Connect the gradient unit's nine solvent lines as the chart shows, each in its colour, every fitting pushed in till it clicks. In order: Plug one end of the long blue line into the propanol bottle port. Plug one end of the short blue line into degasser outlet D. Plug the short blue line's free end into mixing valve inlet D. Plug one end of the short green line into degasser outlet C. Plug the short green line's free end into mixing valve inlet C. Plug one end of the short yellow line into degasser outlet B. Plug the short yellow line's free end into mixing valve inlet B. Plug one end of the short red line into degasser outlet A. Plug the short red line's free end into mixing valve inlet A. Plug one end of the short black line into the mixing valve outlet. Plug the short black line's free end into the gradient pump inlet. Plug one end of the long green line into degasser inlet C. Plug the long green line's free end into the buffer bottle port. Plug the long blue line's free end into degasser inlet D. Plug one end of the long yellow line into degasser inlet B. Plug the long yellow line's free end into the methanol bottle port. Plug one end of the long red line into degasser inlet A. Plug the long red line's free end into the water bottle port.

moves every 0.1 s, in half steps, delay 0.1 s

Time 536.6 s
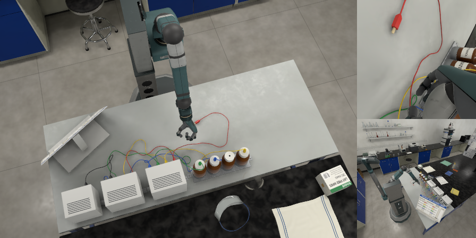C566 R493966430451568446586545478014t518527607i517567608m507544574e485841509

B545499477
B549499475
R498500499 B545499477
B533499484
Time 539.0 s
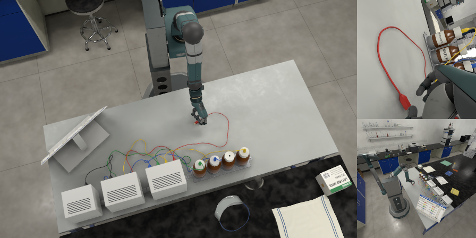C566 R511979462468591475561500421014t518527607i517567608m507544574e505842510

R500500500
hold
R499506498
R499514496501498502500
R499526496
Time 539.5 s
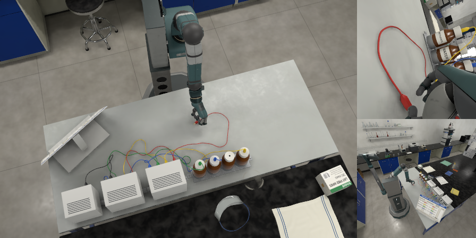C566 R511979462468591475561500421014t518527607i517567608m507544574e505843509

R499530498
R501528502
R500518500
R500510500
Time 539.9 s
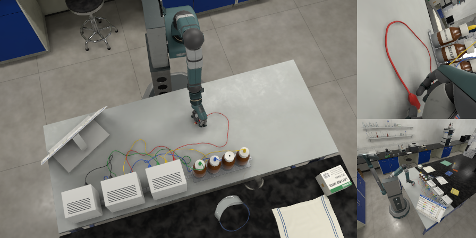C566 R511985461468591475561500421014t518527607i517567607m507544574e506848505

hold
Rt500505500i500496501
hold
Ri500496501
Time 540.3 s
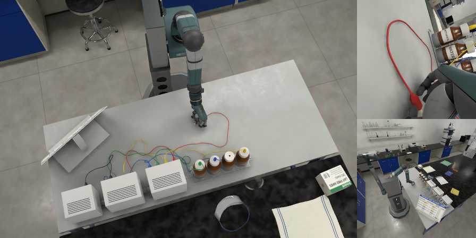C566 R511985461468591475561500421011t517529606i518565607m507544574e506848505

Ri500496501
Rt500502500i500496501
Rt500498500i500496501
Rt500496500i500498501
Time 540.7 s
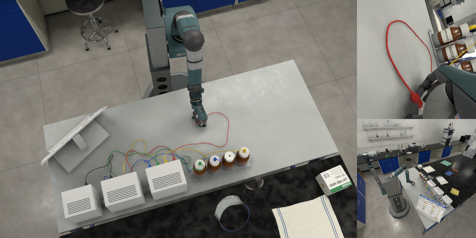C566 R512985461468591475561500421006t517532606i518561607m507544574e506848505

Rt501500499i500499500
Rt501505499i501497499m500500498
Rt501507498i501496498m500500497
Rm500500497
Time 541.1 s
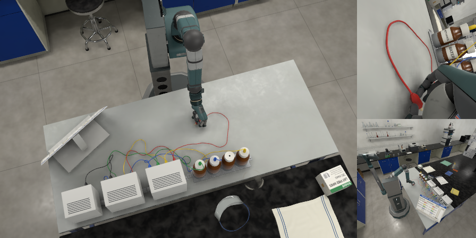C566 R511985461468591475561500421006t517531606i518560606m507544573e506848505

Ri500496499m500500497
Rm500500497
Rm500500497
Rm500500497
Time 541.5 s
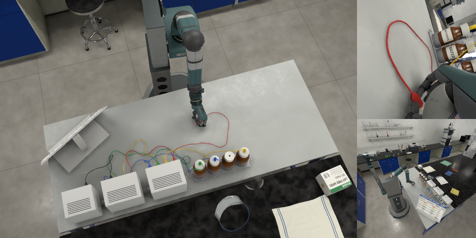C566 R511986461468591475561500421004t517533605i518560606m507544569e506848505

R499500502t501508496i501491496m500500497
R499490502t502515492i503485492
R498476501t503518490i504482490m500501498
R499464498t502515493i503485492m500501498
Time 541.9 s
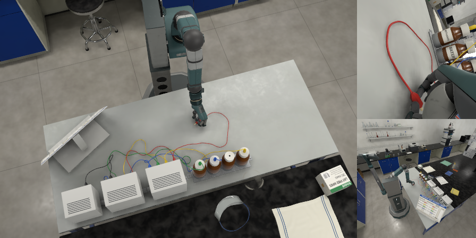C566 R511985462468591475562500421003t518534605i518559607m507544566e506848506

R503452495498508492500t501511495i502488494m500500497
R508440485496520480500t500508497i502491496m500501497
R514428471495530468500
R524422453493536461500
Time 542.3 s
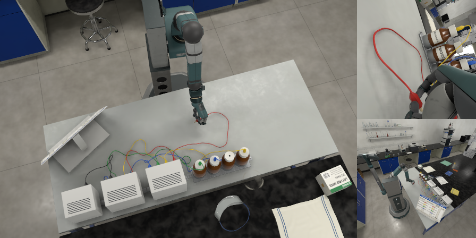C566 R513973460474594476554493416003t518534606i518559607m507545562e505838514

R532422440491538455500
R539424434492538450500t501509495i501490494m500499501
R542428431491536448500t501512494i501488493
R542432429491534448500t501514493i502487492
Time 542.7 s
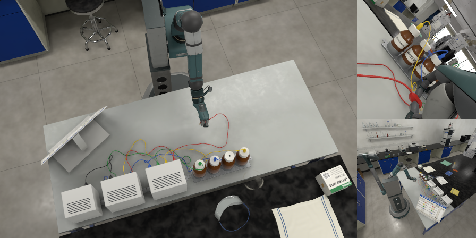C566 R519959449496597475528477407003t518534606i519559608m507545562e504833520

R543438427493532448500t501516491i503485490
R544442424492532446500t502517490i503483489
R546444424494530443500t503519489i501482487
R546446424494528443500
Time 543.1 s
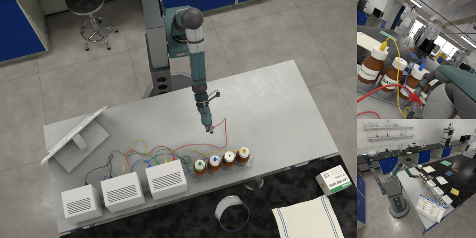C566 R529946433525591468494468405002t517535606i521559608m507545562e505832521

R548450423494526443500
R548456421495524441500
R549462419495522441500
R551470418496520443500
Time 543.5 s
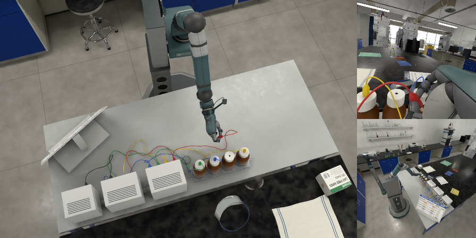C566 R541935417553574458464474410002t518534606i518559608m507545562e508835517

R547486426496516445500
R538510437498514451500
R524530455497510463500
R512544478498506480500
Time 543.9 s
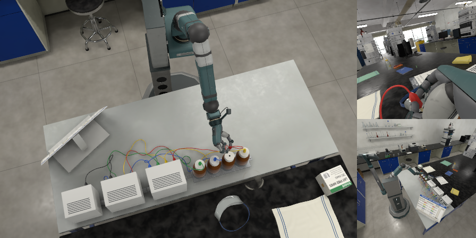C566 R551930401571548449447490416002t518534606i518559608m507545562e512845509

R503540495500502492500
R498520501t502515492i503484490
Rt502511494i503488492m500501499
Rt501507497i502491495
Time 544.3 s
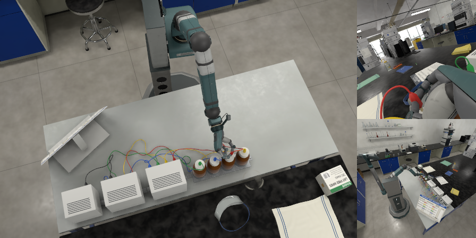C566 R553937398574541447444495417002t518534606i519559608m507545562e514852504

hold
hold
hold
hold
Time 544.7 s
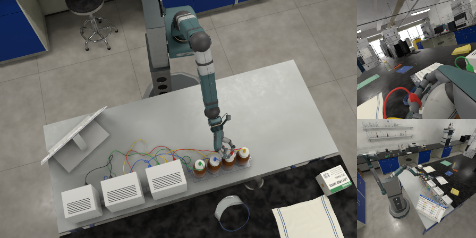C566 R553937398574541447444495417003t518534606i520558607m507546562e514852504

hold
hold
R500500500499500498500t502508496m500499501
hold
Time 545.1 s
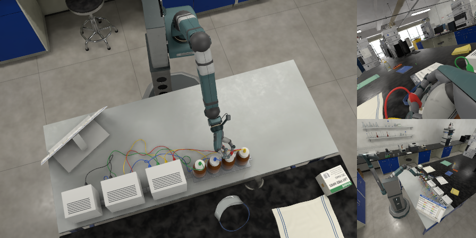C566 R553937398574541447444495418003t518534606i520558607m507545562e514852504

hold
hold
R500504500511500503500
R499510498522502504500
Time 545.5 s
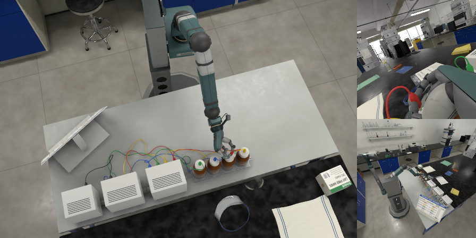C566 R553938398574543448444497417003t519534606i520558607m507545562e514852504

R498510499526502505500t501510495i500491494
R498512499526502503500t501509496i500491495
R498506499516502504500t501511495i501490494
R498502501507500502500t501510495
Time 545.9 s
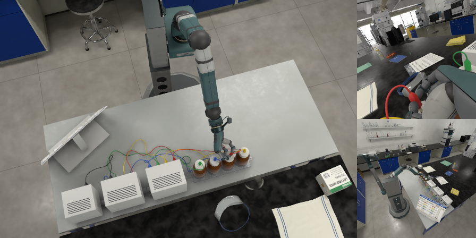C566 R552940398572552455443509419003t519534606i518558607m507545562e513850505

Rt501509496i502492496
hold
Ri502492495
hold
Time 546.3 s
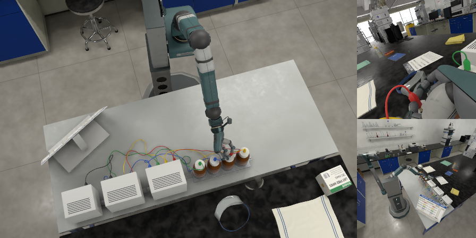C566 R552940398572553455443510419003t519534606i519558607m507545562e513850506

hold
R500502500489498499500
R499504498477498499500
R500508500479498498500i501491495
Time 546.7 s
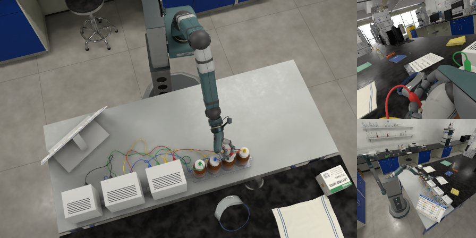C566 R552940398573549452443504418003t519534606i519558607m507545562e514851505

R500510500
R500508500i501492496
R500508500
R500506500
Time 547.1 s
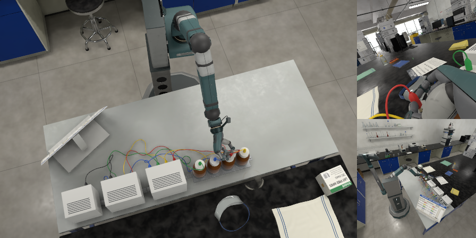C566 R552942397573546450443500418003t519534606i519558607m507545562e514853503

hold
Rt500510495i502491494
Rt500512494i502489493
Rt500515492i502486492
R500502500497498503500t501517490i503484490
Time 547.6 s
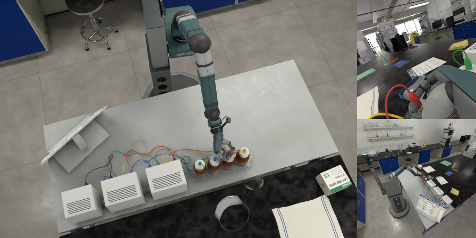C566 R552942397573546450443500418003t519534606i519558607m507545562e514853503

R499502502493498504500t501519489i503483489
R497502503493498504500t501520488i503483488
R497502503
R495504504
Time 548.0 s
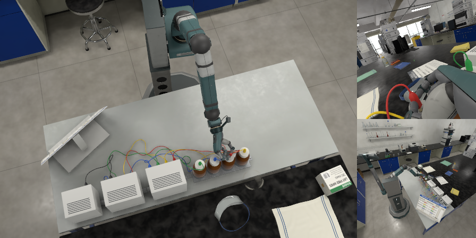C566 R552942398573546449444496417003t519534606i519558607m507545562e514854503

R493504506
hold
hold
R499504502
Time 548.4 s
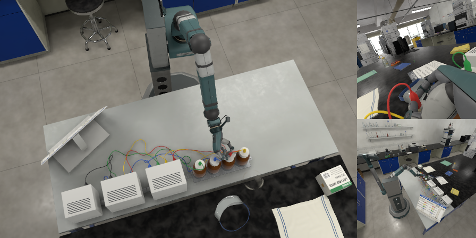C566 R551942398572546449444495417002t520534607i518558607m507545562e514854503

R500504500
hold
hold
hold
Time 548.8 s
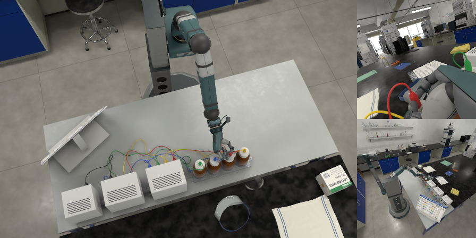C566 R552942398573546449444495417002t520534607i519558606m507545562e514854503

R501508502495500497500
R501512502488500495500
R501514502489500497500
R501516502494500500500
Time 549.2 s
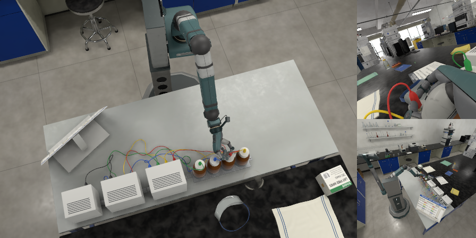C566 R552943398573543447444493417002t520534606i519558606m507545562e514855502

R501514502497498503500
R501516504
R503518503499498502500
R503520503
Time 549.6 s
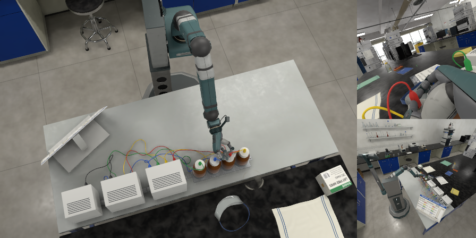C566 R552943398573541446445489417002t521534606i519558606m507545562e514857501

R501520504498500501500
R501522504
R501522504502500501500
R503522503
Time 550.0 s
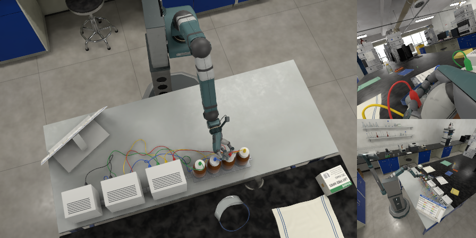C566 R552944398573540445445487417001t522535606i519558606m507545562e515858500

hold
hold
R501516502
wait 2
R502508501500500500500
R502500499
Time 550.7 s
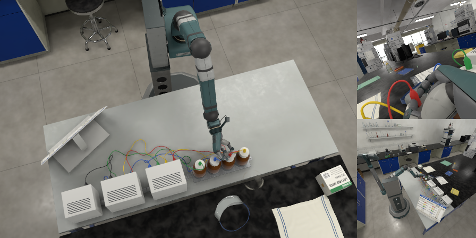C566 R552945398573541445445487417001t522535606i518559606m507545562e515859500

R502498499
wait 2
Rt500514492i503486492
Rt500505498i501495498
Rt500499500i500501500
Rt500496501i500503500
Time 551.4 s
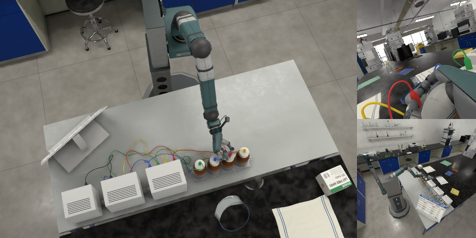C566 R552945398573541445445487417002t521535606i518559607m507545562e515858500

Rt500495501i499504500
R499502498
Rt500498499m500500501
Rt498499499i500502500m500499506
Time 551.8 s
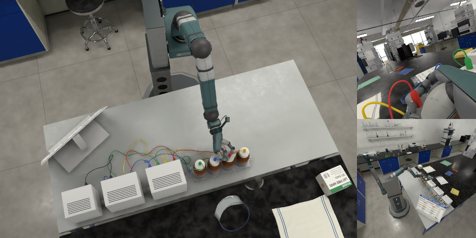C566 R552945398573541445445487417009t521530607i518563607m507545562e515858500

Rt497499500i500501501
Ri500501501m500500506
Rm499500506
Rt499500500
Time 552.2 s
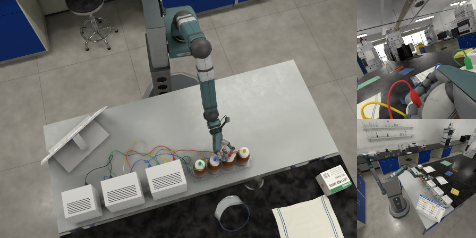C566 R552945398573541445445487417010t519529606i518564608m507544569e515859500

hold
R497500503m500500503
R482490516500502500500
R465480531500504500500
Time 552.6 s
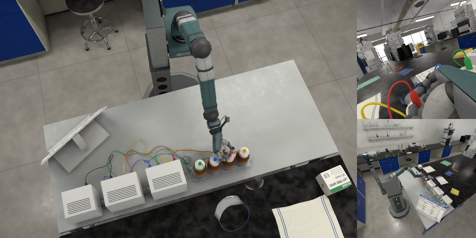C566 R551945398573541445445487417010t518529606i518565608m506543574e514857501

R460462554
R462450570500504500500
R464436577504502507500
R466428575509500516500
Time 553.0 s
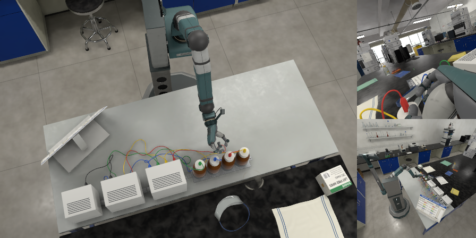C566 R544938408571541443443487419010t518529606i518565608m506543575e511848506

R456418557514498525500
R444410535519500530500
R434406517522500531500
R430408504522500531500
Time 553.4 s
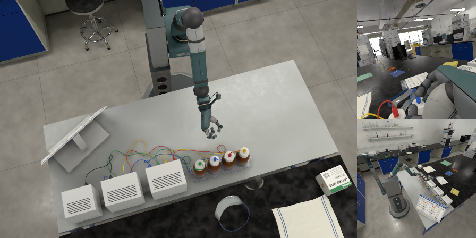C566 R532920420562559448445486418010t518529606i518565608m506543575e502826529

R427410494524500531500
R425412487526498530500
R428416482522498527500
R434426482521498523500
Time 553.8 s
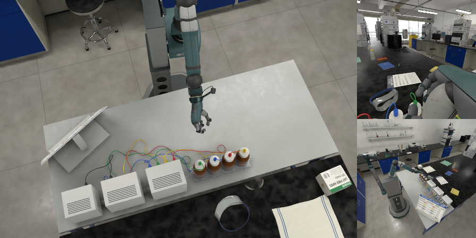C566 R517902419548578460449488415010t518529606i518565608m506543575e497820541

R457454488515498514500
hold
R496498499
hold
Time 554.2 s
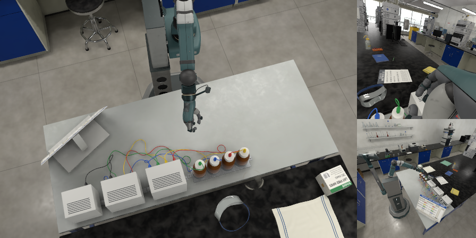C566 R510894418541585467451491414010t518529606i518565608m506543575e496819542

hold
hold
B498500498
B490500492
B479500483
